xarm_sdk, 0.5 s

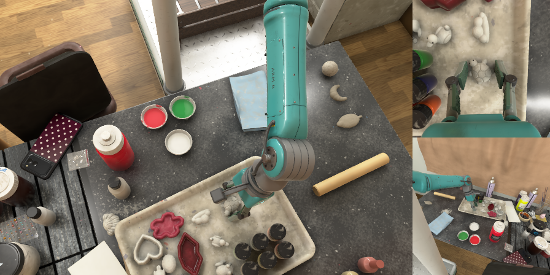R 764 -272 471, 3 -41 -91, -100 -7 0, 48. Camera 883 -390 1272, -34 15 -93, 36 93 2
arm.set_servo_cartesian([763.7, -272.0, 470.6, 179.9, -24.2, -85.7])
arm.set_gripper_position(422)

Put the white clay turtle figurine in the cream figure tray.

arm.set_servo_cartesian([763.3, -271.8, 468.0, 180.0, -24.1, -85.8])
arm.set_gripper_position(511)
